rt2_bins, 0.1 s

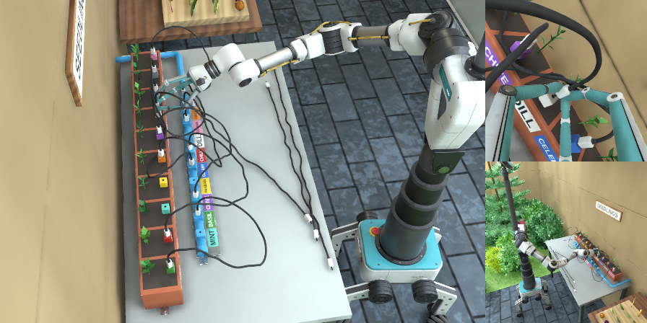R 899 -211 958, 85 35 -39, 49 -78 38, 10, tips 0 -13 198, -6 7 193, -11 5 198. Base. Camera 622 1095 2294, 0 -62 -78, -100 1 0

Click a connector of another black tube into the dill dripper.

0 128 128 127 128 128 128 189 128 128 128 128 128 128 128 128 128 128 128 128
